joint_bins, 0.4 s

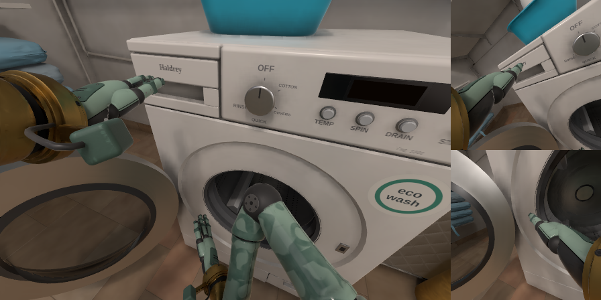R joints 105 0 37 136 12 106 34, 382 -17 385, 61 63 -48, 77 -62 16, 24, tips 47 87 62, 23 118 84, 3 129 86. L joints 150 26 89 89 100 65 -114, 379 -14 748, 34 -41 -85, -88 19 -44, 24, tips 47 -87 62, 22 -121 81, 4 -127 88. Torso joints 127. Head -22 37. Camera 134 -32 882, 74 -29 -60, -37 -93 0

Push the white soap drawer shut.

done
